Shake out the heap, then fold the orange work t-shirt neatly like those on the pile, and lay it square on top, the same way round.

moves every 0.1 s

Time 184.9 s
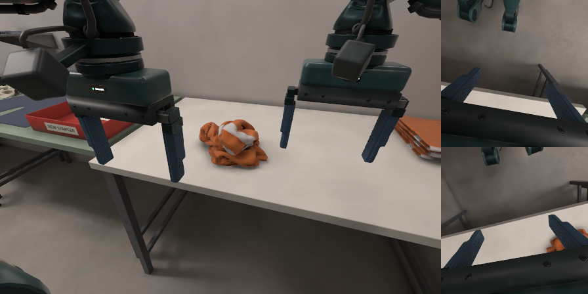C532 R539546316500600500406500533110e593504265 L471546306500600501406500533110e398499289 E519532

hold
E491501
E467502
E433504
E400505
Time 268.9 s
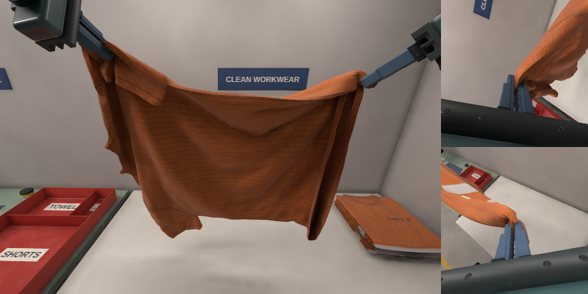C522 R566511346447564555571499570004e620519259 L445497354520552583505584446004e393530294 E503522

R499514478e512510482 L499515478
R499502496 L500503496
R501489517 L501489517
R502480533 L502478532
R502475538 L502474538
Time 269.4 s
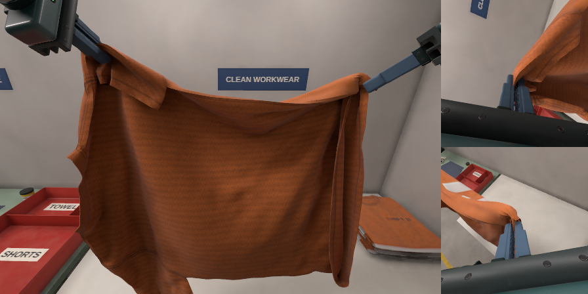C522 R566510347446565554571500570004e619518260 L445496355520554582504583445004e394529294 E503522

R502474538 L502473538
R502473538 L502472537
R502474536 L501473536
R501483524 L501483524
R500495508 L500494508
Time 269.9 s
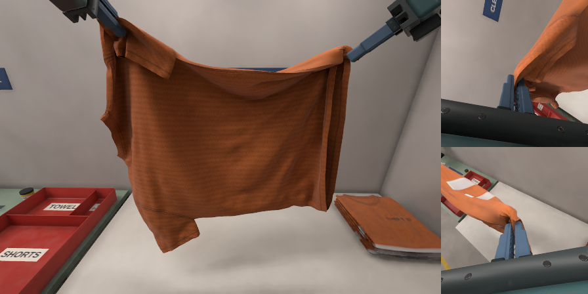C522 R567498364446565554571500571004e601508276 L446485372520554582504583444004e408518298 E503522

R500508486 L499507486
R500518469e537513471 L498518470
R499525461e541518464 L498526462
R498527460e535519466 L498527461
R498527461 L498528462
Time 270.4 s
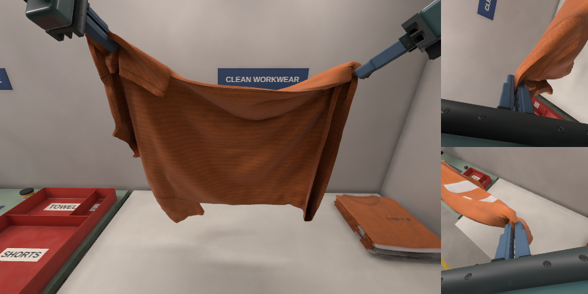C522 R567506354447564555571499570004e616515263 L446492361520552583505584446004e397527296 E503522

R498526462 L498527462
R498518472 L498519472
R499507488 L499508488
R501493517 L501493518
R503481546 L503480546
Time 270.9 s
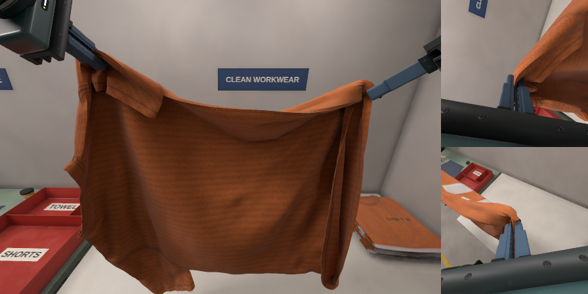C522 R566513343447565555571500570004e622520257 L445500351520553582505584445004e391531293 E503522

R502483544 L503482543
R501493521 L501492521
R501497502
hold
hold
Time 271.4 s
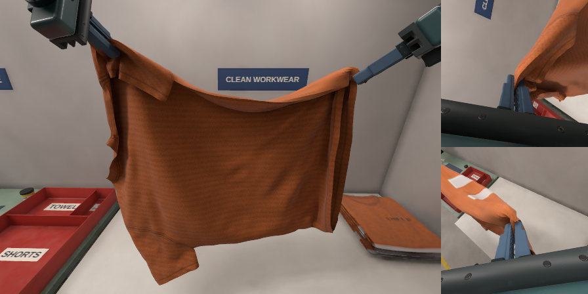C522 R567508354447565555571500570004e615516266 L446495362520553582504584445004e397528297 E503522

hold
L500500502
R500500500 L500500501
hold
R500501501
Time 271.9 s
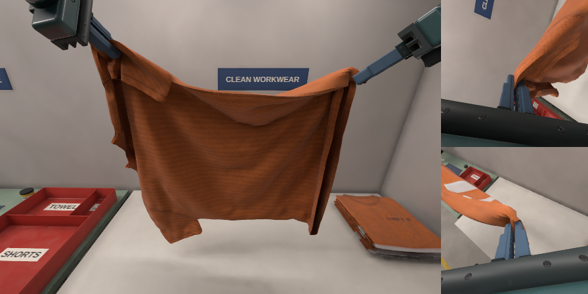C522 R567509355447565554571500570004e615516266 L446495362520553582504583445004e397528296 E503522

hold
hold
hold
hold
hold
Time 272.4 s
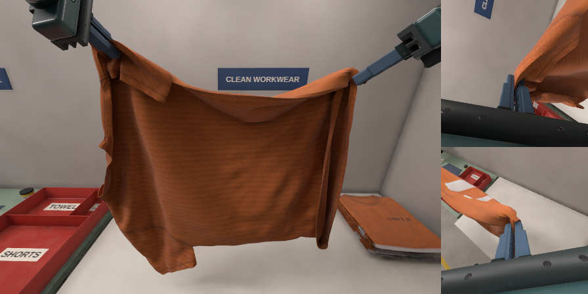C522 R567509355447565554571500570004e615516266 L446495362520553582504583445004e397528296 E503522

hold
hold
hold
hold
hold
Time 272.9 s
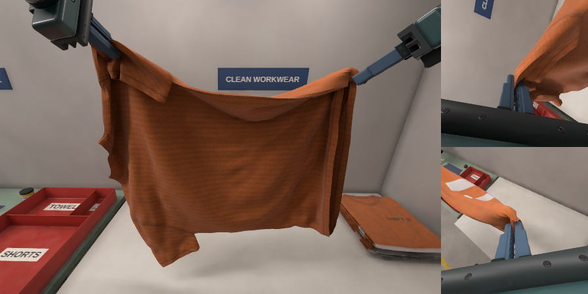C522 R567509355447565554571500570004e615516265 L446495362520553582504583445004e397528296 E503522

hold
hold
hold
hold
hold
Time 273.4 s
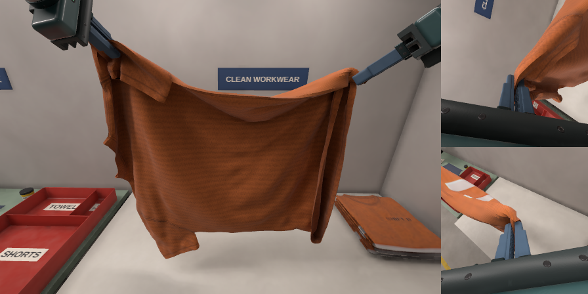C522 R567509355447565554571500570004e615516265 L446495362520553582504583445004e397528296 E503522

hold
hold
B498500500
B489500500
B475500500
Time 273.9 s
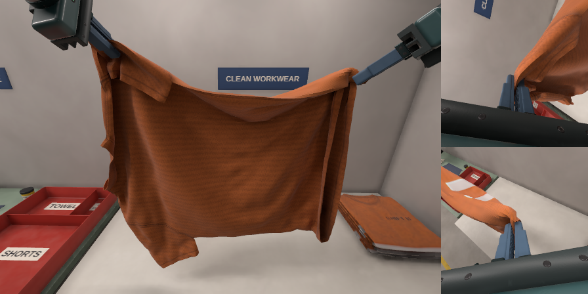C523 R567509355447565554571500570004e615516265 L446496362520553582504583445004e397528295 E503522

B460500500
B449500500
B445500500
B450500500
B461500500
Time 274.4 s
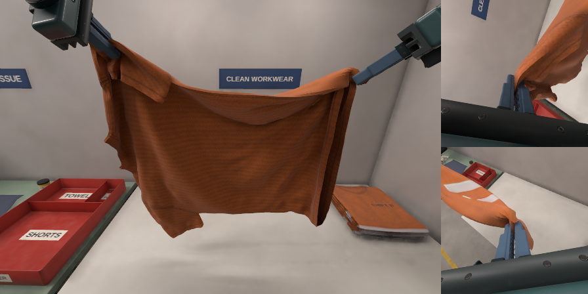C522 R567508355447565555571500570004e615516266 L446495362520553583505584445004e397528297 E503522

B477500500
hold
L500502505
hold
hold
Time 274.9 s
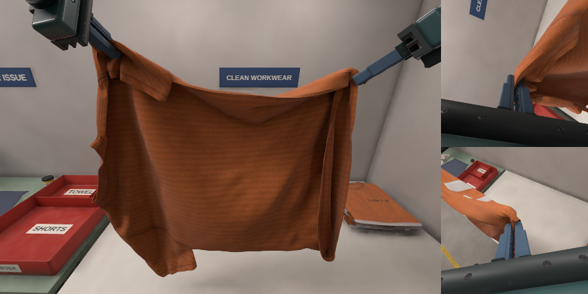C522 R567509355447565554571500570004e615516265 L446496362520553582504583445004e397528296 E503522

hold
hold
hold
hold
hold
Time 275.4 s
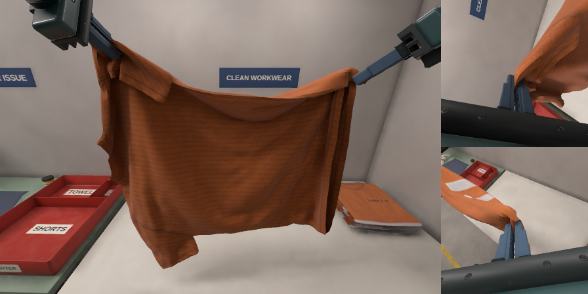C522 R567509355447565554571500570004e615516265 L446495362520553582504583445004e397528296 E503522

hold
hold
hold
R501500491500499500500 L499501492499500501500
R502501481499498499500 L499501482498500501500
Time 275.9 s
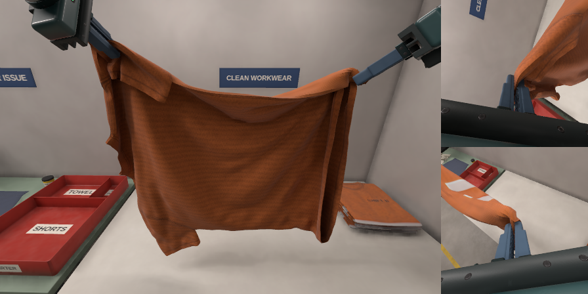C522 R567509353446565554571500570004e616516264 L446496361520554582504583444004e397528296 E503522

R504502471498497498500 L499501471497500501500
R504505464498496498500 L498503465495499502500e488491486
R504508462498495498500 L497507463494499503500e483487479
R504511462497495497500 L497509464494499502500e483487477
R504513466497495497500 L498511468493500502500e486490480
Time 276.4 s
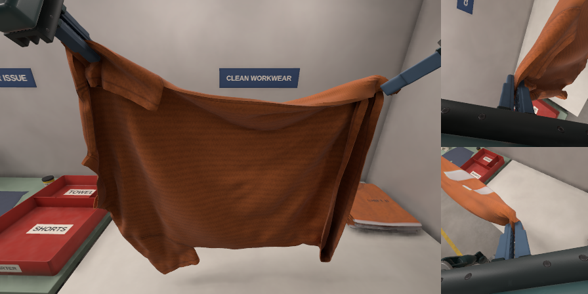C522 R569512336446569549566499575004e623521255 L444498344517560578502579439004e390523288 E503522

R503514473497495498500 L498512474493500502500e490491484
R502517480497495498500 L498514481493500502500e491494486
R502520486497495497500 L499518487494499502500e492496487
R501524489497495497500 L499524490494499503500e491501489
R501529491498495497500 L499530491494500503500e491506492
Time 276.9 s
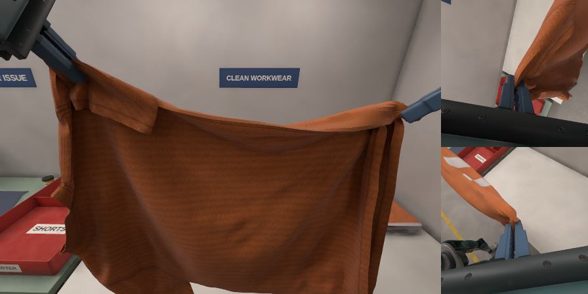C522 R570522325446573540560500580004e627527249 L444507334513569571500571430004e385521281 E503522

R501535492498496497500 L499537492493500502500
R501538493498496497500 L500542493493500502500
R501540494498496497500 L500544494494500502500
R500538496498496497500 L500543496495500502500
R500532497498497498500 L500536497496500501500
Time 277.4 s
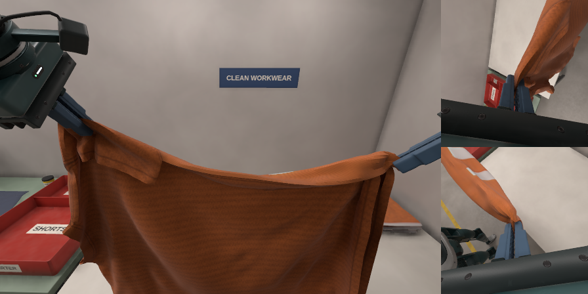C522 R570540322447577535554500584004e630536245 L444527331510576564498564423004e379529278 E503522

R500524498499498499500 L500526498497500501500
R501513499 L500514499
R501504500500499499500
hold
hold
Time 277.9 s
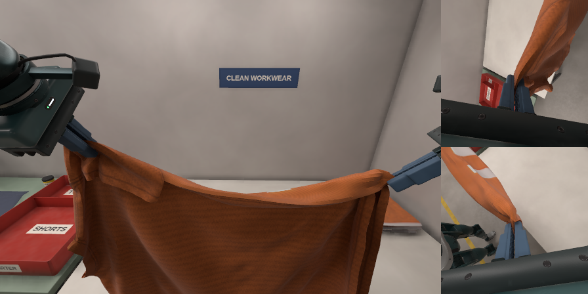C522 R570549322448579532552500585004e631538244 L444536331509579561497562421004e378532277 E503522

hold
hold
R500498499 L500498499
hold
R500499499 L500499499
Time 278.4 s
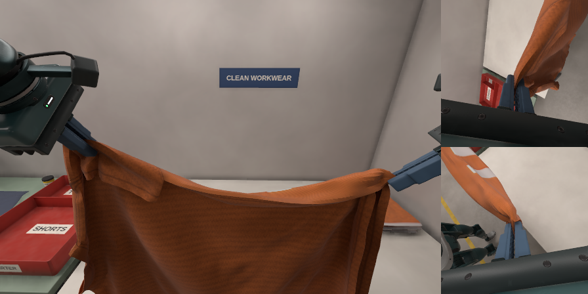C522 R570548321448579532552500585004e631538244 L444536330509579561497562421004e378532277 E503522

hold
hold
hold
hold
R500503500 L500502500
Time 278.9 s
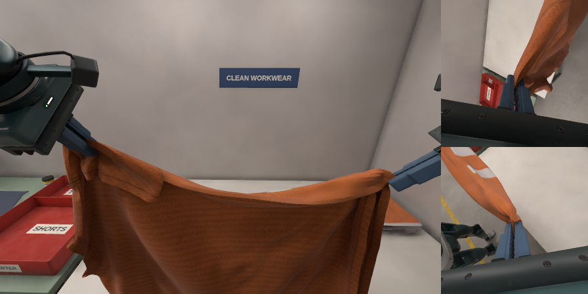C522 R570548321448579532552500585004e631538244 L444536330509579561497562421004e378532277 E503522

R500508500e500505498 L500507500e500505498
R500513500e500512498 L500514500e500512498
R500517500e500519500 L499519500e500519500
R500522500e501521499 L500522500e499521500
R500525500e501522498 L500525500e499521499
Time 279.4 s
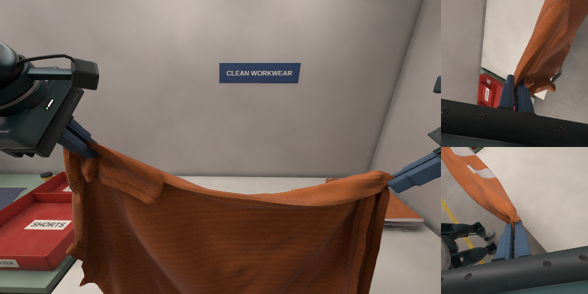C522 R570549321448579532552500585004e631539243 L444536330509579561497562421004e378533277 E503522

R500522500e500521498 L500523500e499521499
R500522500e500522499 L499522500e500522500
R500521500e500522500 L499521500e500522500
R500522500e500522500 L500521500e500521500
R500520499e500521500 L500519499e501520501
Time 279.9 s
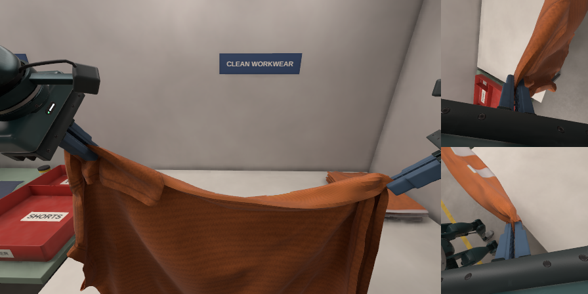C522 R570550321448579532552500585004e631538243 L444538330509579561497562421004e377532276 E503522

R500520499e500520499 L500520499e500520501
R500518500e500518500 L500518500e500518500
R500517500e500518500 L500517500e501518500
R500520500e500521500 L500520500e501520500
R500522500e500522500 L500522500e500522500
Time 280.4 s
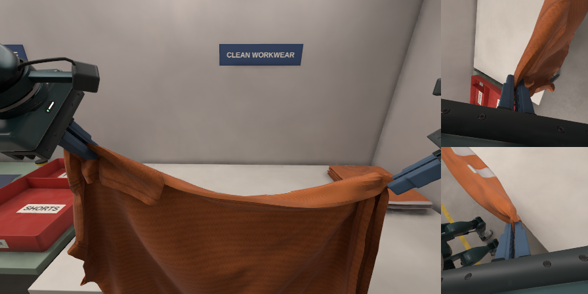C522 R570550321448579532552500585004e631538243 L444537330509579561497562421004e377532277 E503522

R500522500e500522500 L500522500e500522500
R500521500e500522500 L500521500e500522501
R500520500e500521500 L500521500e500521500
R500521500e500521500 L500521500e500520500
R500520500e500521500 L500520499e500520500
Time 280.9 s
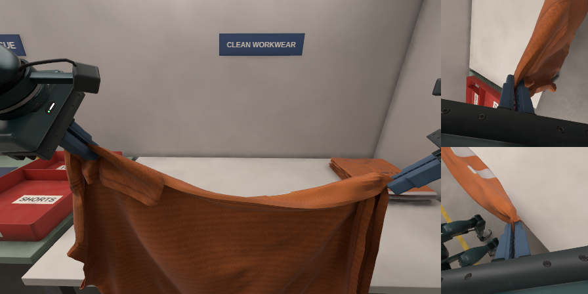C522 R570550321448579532552500585004e631538243 L444537330509579561497562421004e377532277 E503522

R500517500e500519500 L500517499e501519501
R500511500e499516501 L500512500e502515502
R500506500 Le502507501
L500501500
hold
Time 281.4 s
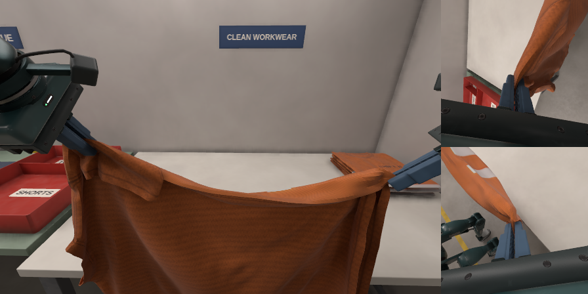C522 R570548321448579532552500585004e631537243 L444535330509579561497562421004e378531277 E503522

hold
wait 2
E500503
E497521
E493548
E490572
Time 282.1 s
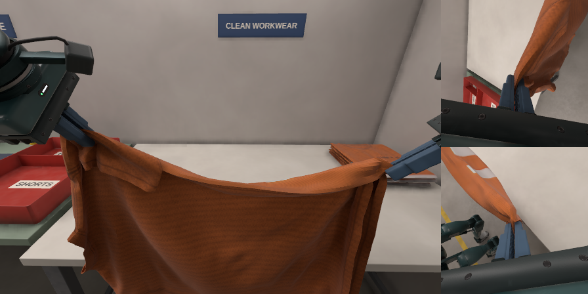C526 R569547322447579532551500586004e631536245 L443534330509579561498562421004e377530276 E502526

E489579
E492562
hold
hold
hold
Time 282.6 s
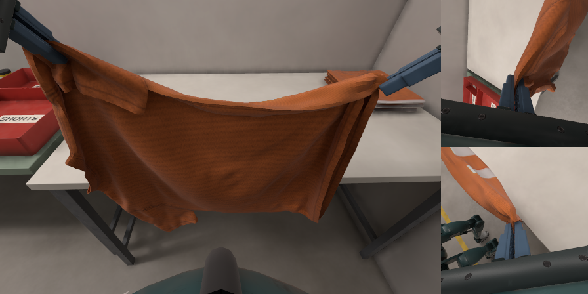C543 R566540326446579529547500588004e630530251 L438528328506579562501562421004e375524272 E500543

hold
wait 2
L500501501
R500504503 L500505504
R501509507500501500500 L500510509499500500500
R502515512500502500500 L500517514
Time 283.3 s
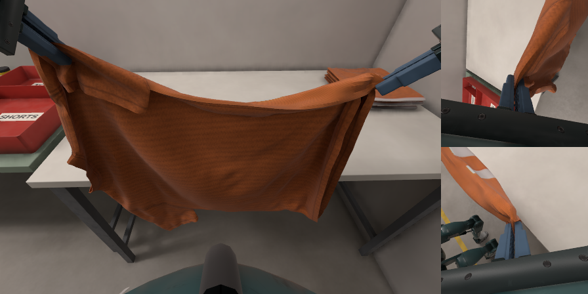C544 R566543328446579530548500588004e630530252 L438531331506579561501561421004e375524272 E500543

R502519515500502500500 L499521519499499501500
R502522517500502501500 L499524521499499502500
R502523518500502500500 L500525523
R502523518500503500500 L500526523499500501500
R502522517 L499525523
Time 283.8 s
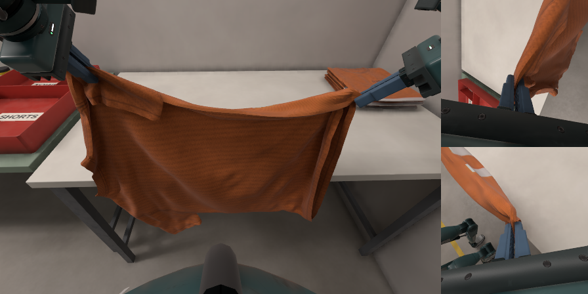C544 R567553336447579532552500586004e629531255 L438542342504580560501560420004e376529276 E500543

R503522517500502500500 L499525522499500501500
R503523518500503500500 L499526522499500501500
R502523518501503500500e497499508 L500526523499500501500
R502523518501502500500 L499525523499499501500
R502521517500502500500 L499524522
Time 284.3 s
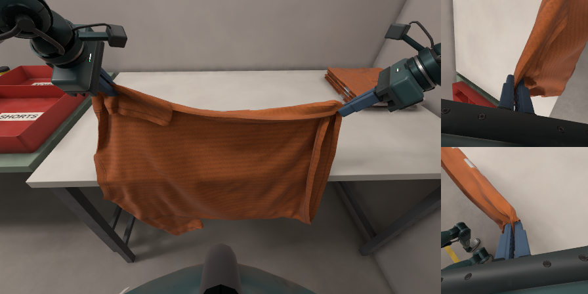C544 R568567347449579534556500583004e628531259 L438557355501582558500558418004e379534281 E500543

R502520516500503500500 L500522520499500501500
R502516513 L500518516
R502512509 L500513512500500501500
R501506504500501500500 L499507506
hold
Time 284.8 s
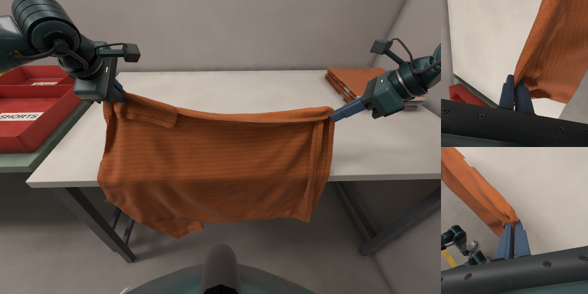C544 R569573352450579536558500581004e627532263 L438565362500582557500557418004e381537284 E500543

hold
hold
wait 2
B506500500
B516500500
R500501502 B529500500
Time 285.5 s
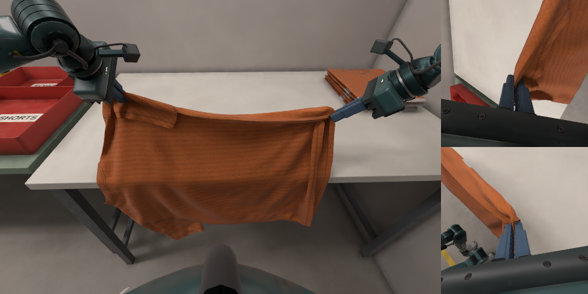C543 R569573352450579536558500581004e627532264 L438564362500582557500557418004e381537285 E500543

B541500500
B551500500
B559500500
B563500500
B566500500
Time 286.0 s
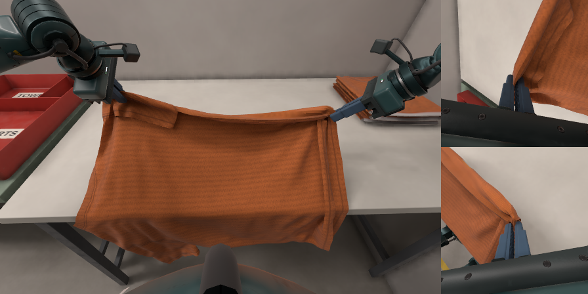C544 R569573352450579536558500581004e627532263 L438564362500582557500557418004e381537284 E500543

B565500500
B562500499
B558500499
B550500500
B540500500
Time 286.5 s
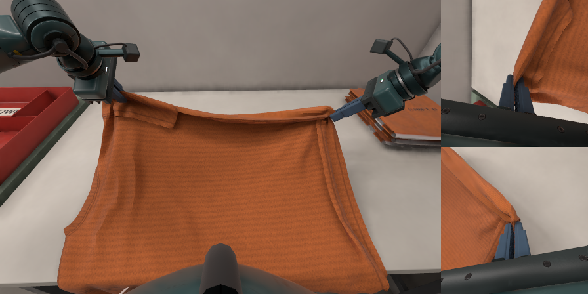C544 R569573352450579536558500581004e627532266 L438565362500582557500557418004e381537286 E500543

B529500500
B517500500
hold
hold
hold
